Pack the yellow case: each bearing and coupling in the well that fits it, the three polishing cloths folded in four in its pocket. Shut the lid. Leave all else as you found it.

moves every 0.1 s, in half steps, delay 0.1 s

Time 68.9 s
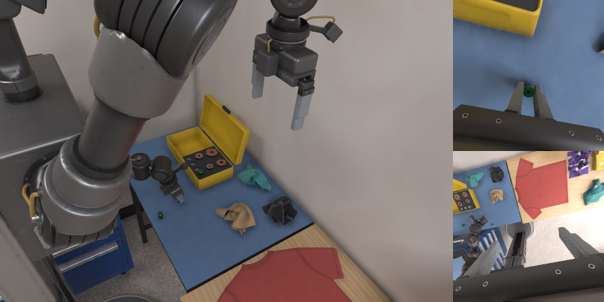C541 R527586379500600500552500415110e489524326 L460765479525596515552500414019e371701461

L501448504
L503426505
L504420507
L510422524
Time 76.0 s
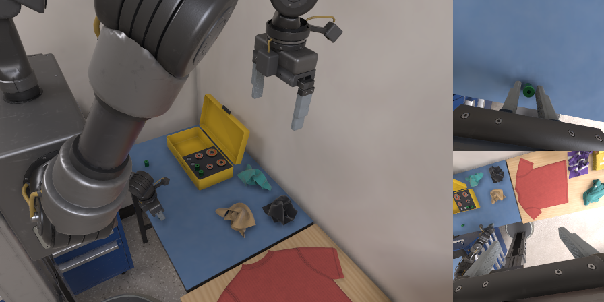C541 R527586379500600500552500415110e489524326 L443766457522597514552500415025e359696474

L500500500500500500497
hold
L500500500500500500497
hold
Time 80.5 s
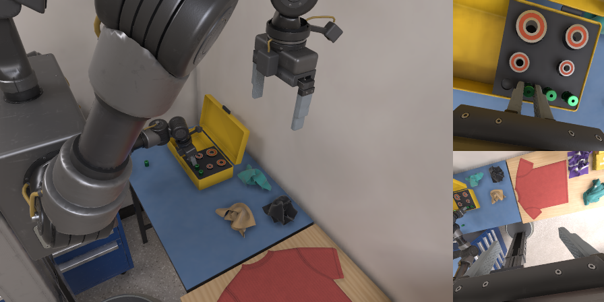C541 R527586379500600500552500415110e489524326 L471751521522597513552500414019e397696468

hold
L500500500500500500509
hold
hold
hold
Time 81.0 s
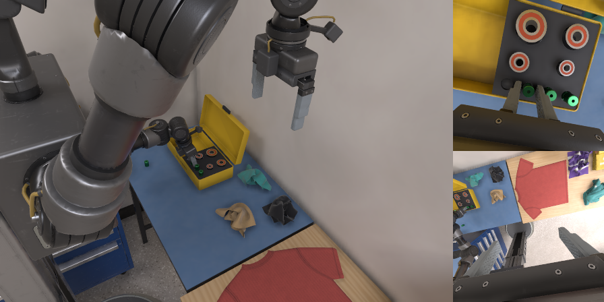C541 R527586379500600500552500415110e489524326 L471751521522597513552500414028e397696468

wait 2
L496474499
L490452499500498500500
L472454503499490502500
L456474511497482503503
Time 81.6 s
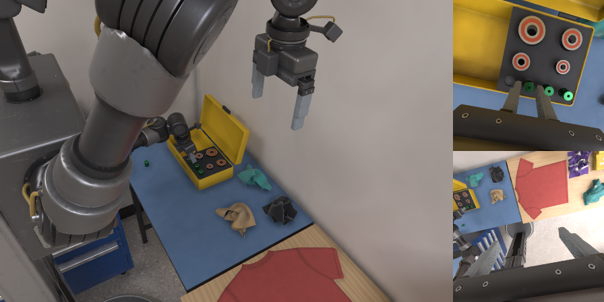C541 R527586379500600500552500415110e489524326 L470745521522597514553500415028e398697466

L441492517497474503500
L435504519497470503505
L430508522497468503500
L432508521497470503500
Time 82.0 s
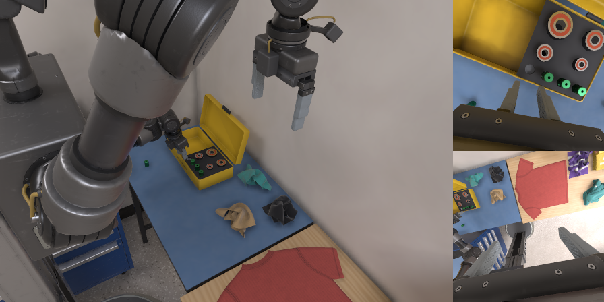C541 R527586379500600500552500415110e489524326 L457744524517597515568500426033e394698463

L434510521497470503500
L432510521497468503504
L432510521497468503500
L430510520497470503500
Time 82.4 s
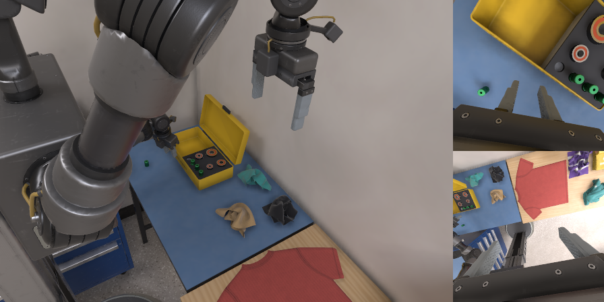C541 R527586378500600500552500415110e489524326 L442746529511598516584499445037e387700461

L433514519495472505500
L432518514493472504500
L428526511488472507500
L429532508483476508500
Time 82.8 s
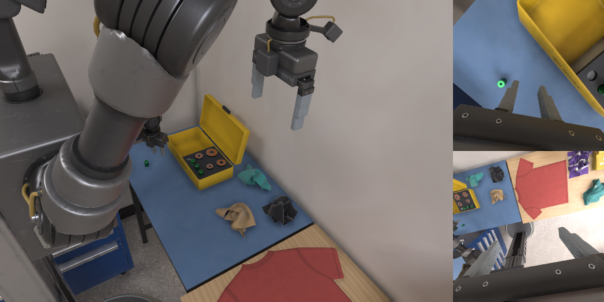C541 R526586379500600500552500415110e489524326 L430749532506599514592499461037e384700460

L434536507479478507500
L443540503481480507500
L460548501488488505500
L477552502
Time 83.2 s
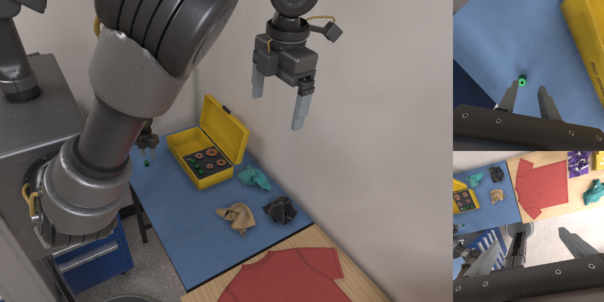C541 R527586379500600500552500415110e489524326 L416758533500600500597500476037e384700462

L491548502
L498536499
L500522500
hold
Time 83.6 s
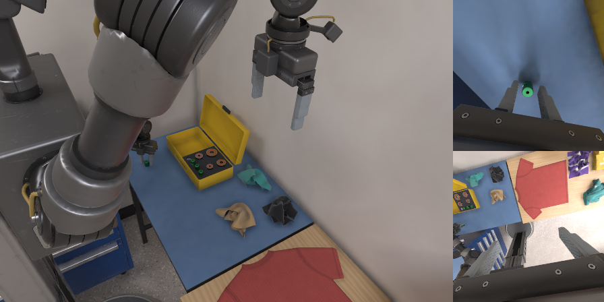C541 R526586379500600500552500415110e489524326 L415766533500600500597500476037e382700464

hold
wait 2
L501500498500500500497
hold
hold
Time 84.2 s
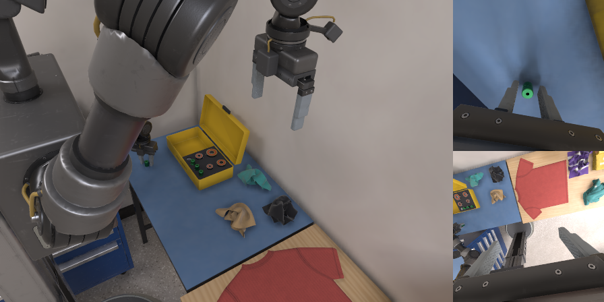C541 R526586379500600500552500415110e489524326 L415766533500600500597500476035e382700464

L500498500500500500497
hold
L500500500500500500497
hold
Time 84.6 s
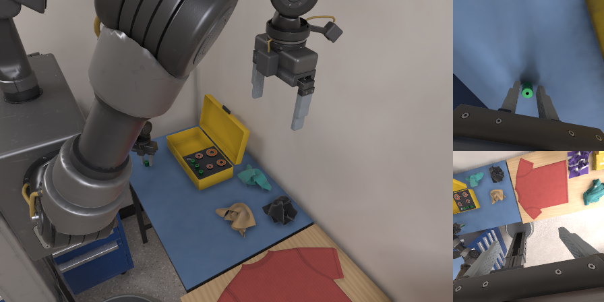C541 R527586379500600500552500415110e489524326 L415766533500600500597500476028e382700464

L500500500500500500497
hold
L500500500500500500497
hold
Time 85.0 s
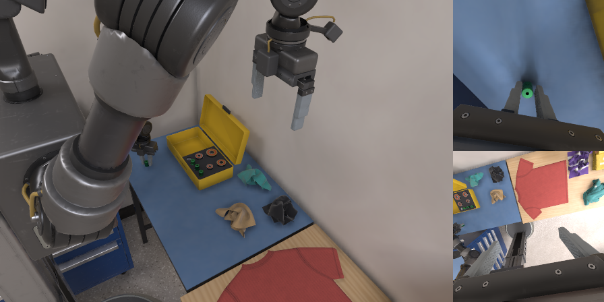C541 R527586379500600500552500415110e489524326 L415766533500600500597500476025e382700464

L500500500500500500497
hold
L499498502500500500497
hold
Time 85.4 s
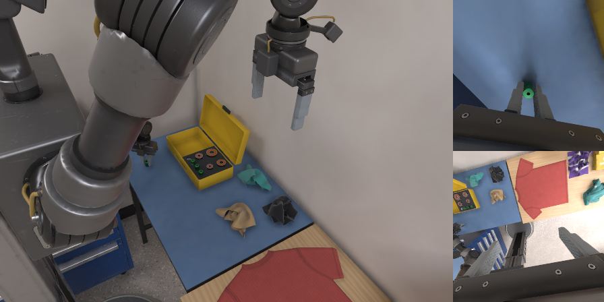C541 R527586379500600500552500415110e489524326 L415766533500600500597500476019e382700464

L498500499500500500497
hold
hold
hold
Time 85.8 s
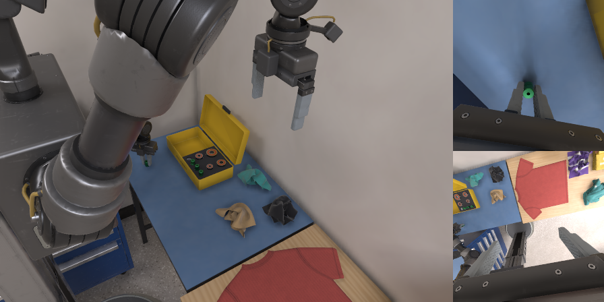C541 R527586379500600500552500415110e489524326 L415766533500600500597500476019e382700464

L506474502
L512450503
L527442501502508499500
L540452497502518499500
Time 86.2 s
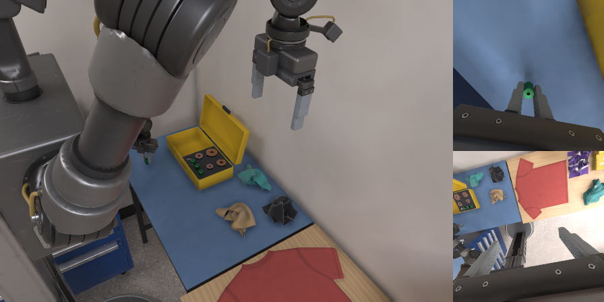C541 R526586379500600500552500415110e489524326 L417760533500600501597500475019e384700463

L554462494505526497500
L560468494505530497500
L558472491505532497500
L560472492507532496500
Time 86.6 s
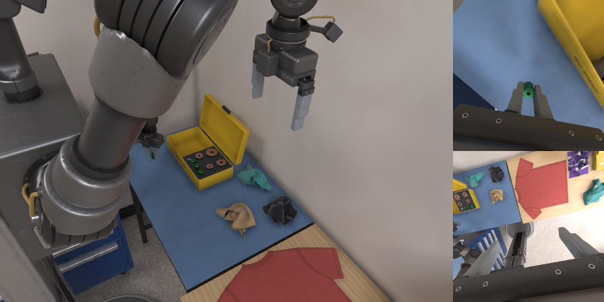C541 R527586379500600500552500415110e489524326 L426753532502600503592500460019e387699463

L561472490507532496500
L563472490505530495500
L562474492505530495500
L564478493505530497500
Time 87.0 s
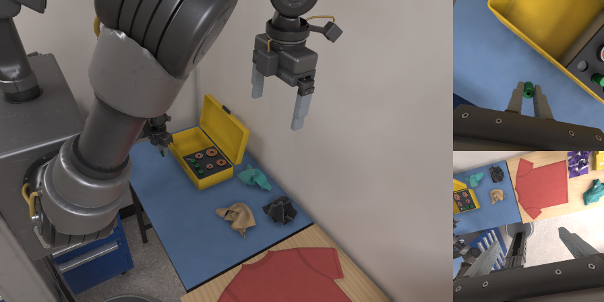C541 R526586379500600500552500415110e489524326 L438747531506600507581500441019e391699464

L568484496502530501500
L574490495496530505500
L575494498494530507500
L571498499494528507500
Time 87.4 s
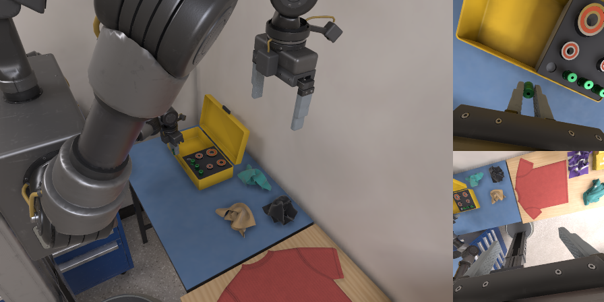C541 R526586379500600500552500415110e489524326 L452744529507600507566501425019e398696468

L558508499494522507500
L544516498494518507500
L523524498495510505500
L508528500497504503500
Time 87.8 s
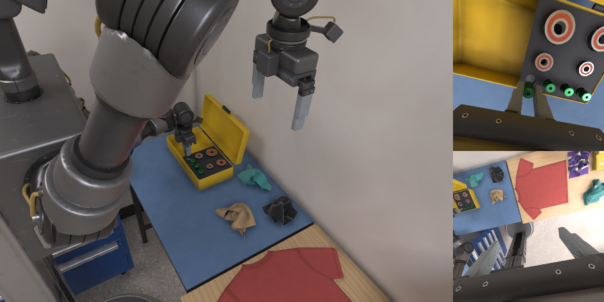C541 R527586379500600500552500415110e489524326 L465745529502600502553500415019e407691476

L500520500
hold
L498500499500498500500
hold
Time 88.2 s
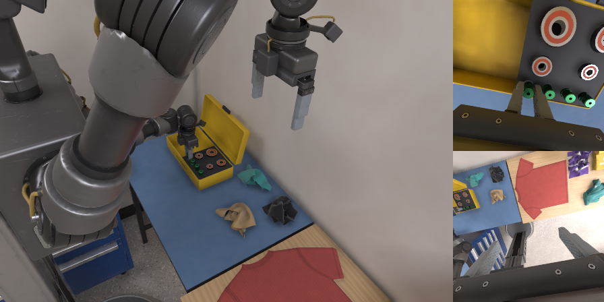C541 R526586379500600500552500415110e489524326 L465749529500600500551500414019e408690478

hold
L500504500
L500508500
L498510499
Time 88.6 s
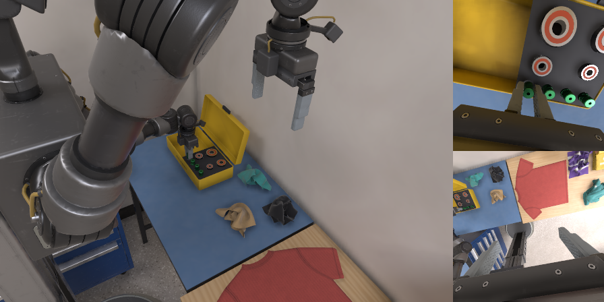C541 R527586379500600500552500415110e489524326 L465750529500600500552500415019e408690479

L500508500
L498508499
L500506500
hold
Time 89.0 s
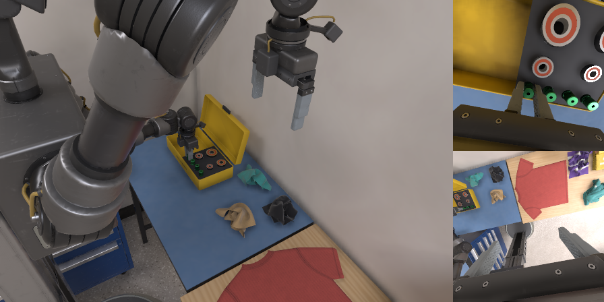C541 R527586379500600500552500415110e489524326 L465751529500600500552500415019e408690479

hold
hold
L500498500500500500509
hold
L500500500
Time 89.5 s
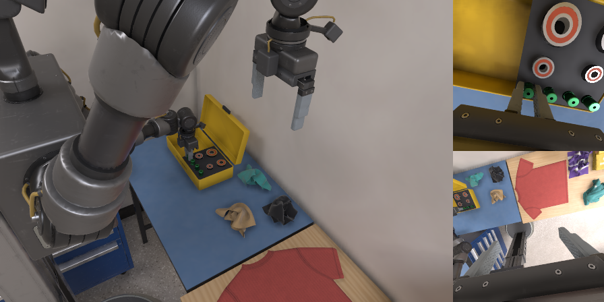C541 R527586379500600500552500415110e489524326 L465752529500600500552500415021e408689479

hold
hold
hold
L500476500501500496500
L500452500504500493500
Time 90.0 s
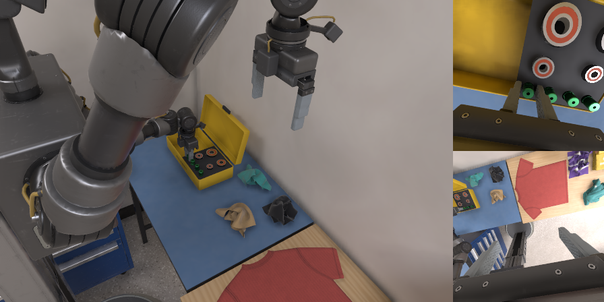C541 R527586379500600500552500415110e489524326 L465752529500600500552500415028e408689479

L500438500507500489500
L501442498507500489500
L498462499
hold
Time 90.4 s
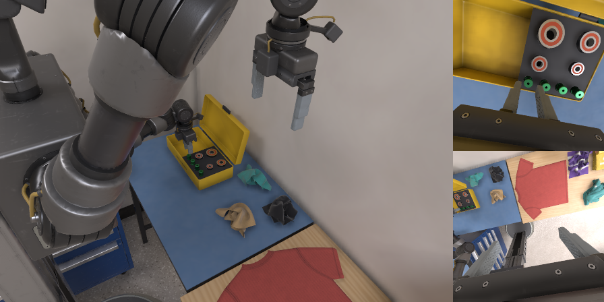C541 R526586378500600500552500415110e489524326 L465740529508600505552500415028e407692474

hold
hold
hold
hold
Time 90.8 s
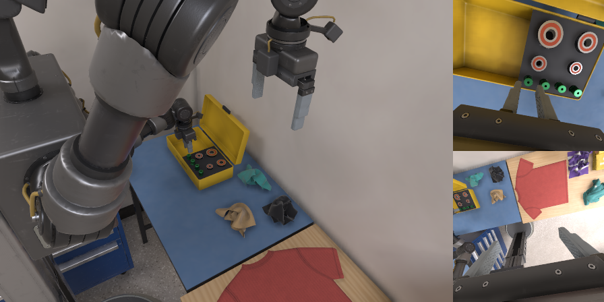C541 R527586379500600500552500415110e489524326 L465739530507600505552500415028e407692473

R500504500500498500500
R501510504499494502500
R504518509497492503500
R505528514497488503500 L502500501
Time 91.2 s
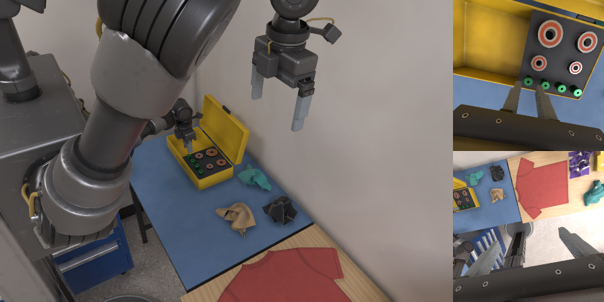C541 R527588379499600499555500416110e490524327 L465739529507600505552500415028e407692473

R505536518497484503500e532518513
R505544518496478505500e539524515
R507552521496476507500e542528520
R506560524498472508500e546532521
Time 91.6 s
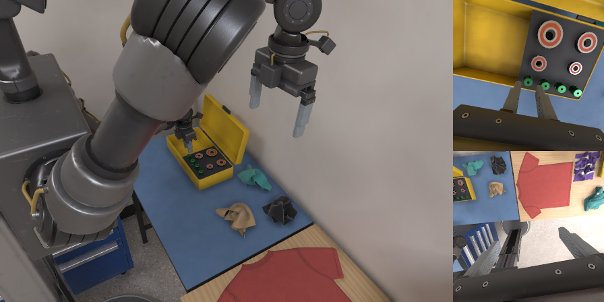C541 R528597383496600496566500425110e497529331 L465739529507600505552500415028e408692473

R502568530497470510500e550538522
R498574531499466510500e554544523
R495580532501464513500e558550524
R491588533503460513500e560558525
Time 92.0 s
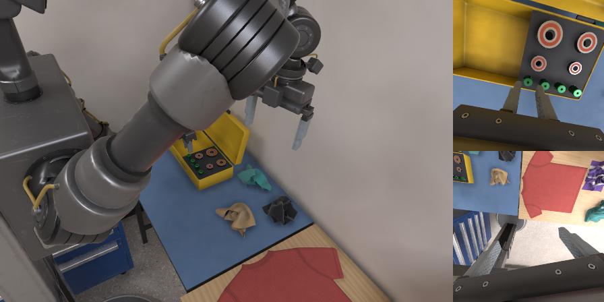C541 R528612389489599493582505442110e508538336 L465739529507600505552500415028e408692473

R487594534505460514500e561564525
R480598534506458514500e561574525
R474602534508456517500e561582525
R468604535512456518500e560590523
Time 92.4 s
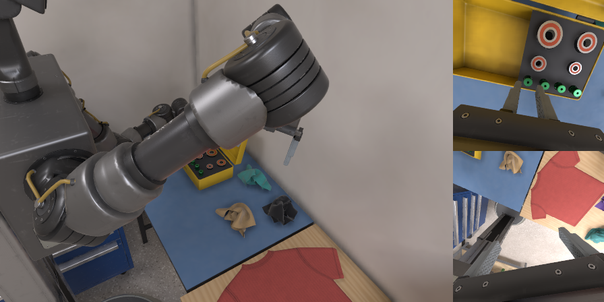C541 R525629396482598492593514466110e517548340 L465739529507600505552500415028e408692473

R461606535515456521500e557596520
R454606533517458519500e553604517
R446606531519458520500e548612513
R438602531523460521500e542614507
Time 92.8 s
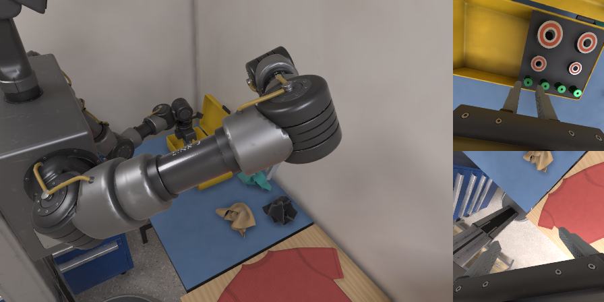C541 R516651403471596494596529498110e529567345 L466739529507600505552500415028e408692473

R434600529527462522500e534622503
R428594528529464523500e530626496
R425590525532466521500e521632493
R423582522534472520500e514630485
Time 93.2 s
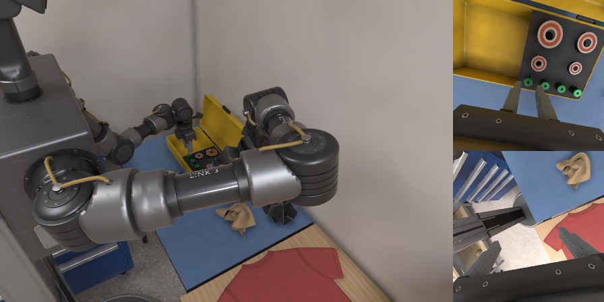C541 R502671409457590502586541529110e536592347 L466739529507600505552500415028e408692473

R427572525535478518500e503632482
R435560532539488517500e496624470
R446550537540498513500e488624461
R462538539541506509500e480618451
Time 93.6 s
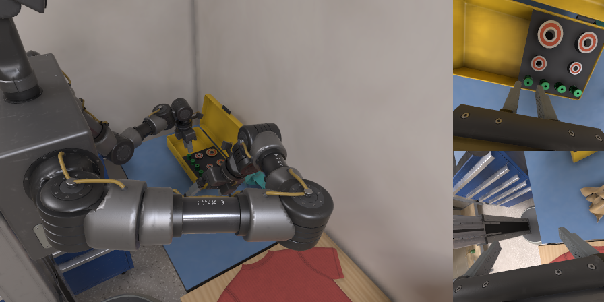C541 R487687415444581520576539552110e537624341 L465739529507600505552500415028e408692473

R474532534538512506500e473610447
R484530529534518503500e467604441
R492528523532520503500e459598439
R502528515527522499500e455590438
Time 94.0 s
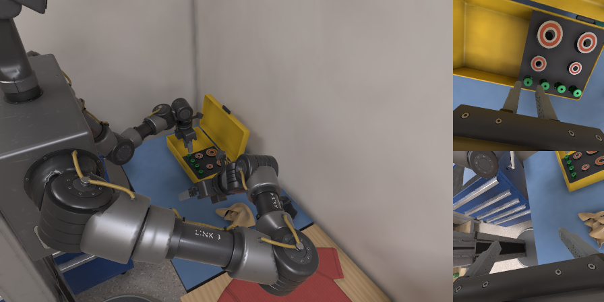C541 R483693422445571545580529553110e530645330 L466739529507600505552500415028e408692473

R512530508523524498500e451582437
R519530499520526495500e449574436
R524532490516526494500e447564436
R528532483513526491500e445556437
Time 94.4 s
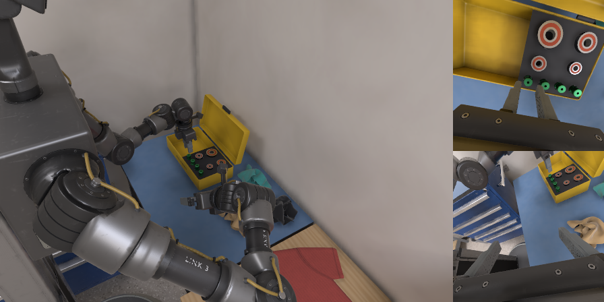C541 R487699422457564563589519541110e520661317 L465739529507600505552500415028e408692473

R529532477509526490500e446546439
R530532473505526491500e448540442
R532532467501526490500e450532447
R531532463499524489500e450528449
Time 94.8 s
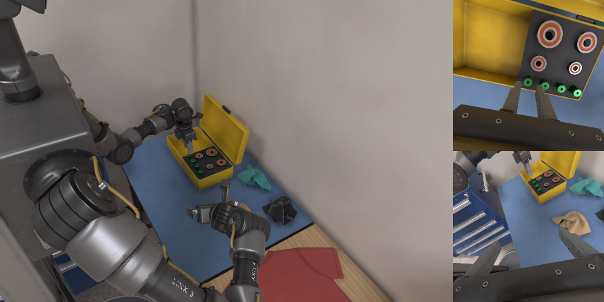C541 R493706416473564572596512525110e510669306 L465739529507600505552500415028e408692473

R530530460499520489500e453522452
R528530460496518491500e458516455
R525526461496518493500e463512461
R523522463496516493500e466510466
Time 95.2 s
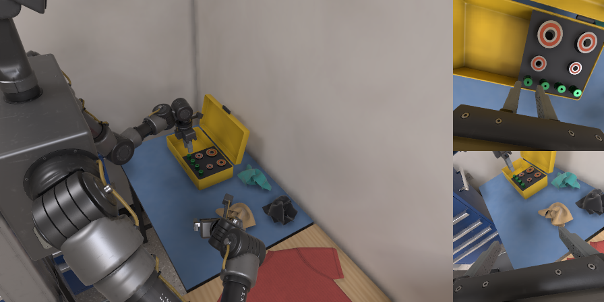C541 R499712408487567573599506512110e501672296 L465739529507600505552500415028e408692473

R520520466496512493500e471506469
R514516471496510493500e476504475
R511514474495508495500e481502480
R510512480495508496500e483504485
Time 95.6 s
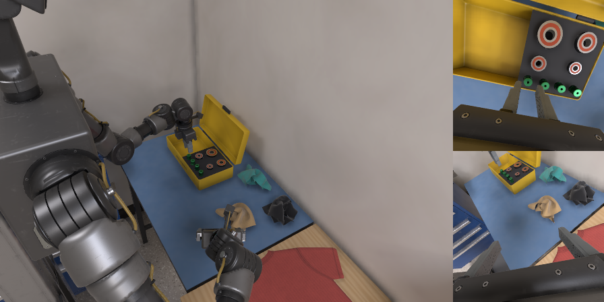C541 R502715402496570572600501504110e496673291 L465739529507600505552500415028e408692473

R508508486
R502504492499502498500
hold
R500500500
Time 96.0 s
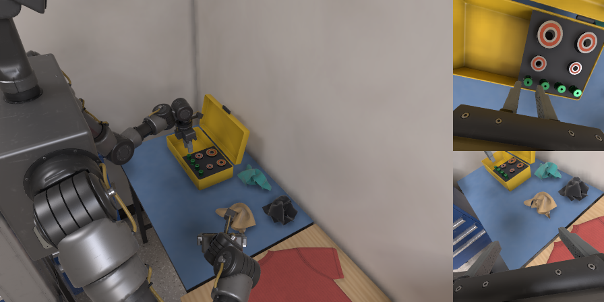C541 R503716400499571571600500502110e495673289 L465739529507600505552500415028e408692473

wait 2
L508498486501510498503
L516498471501520496507
L524496457501528496500
L526496451501530496510
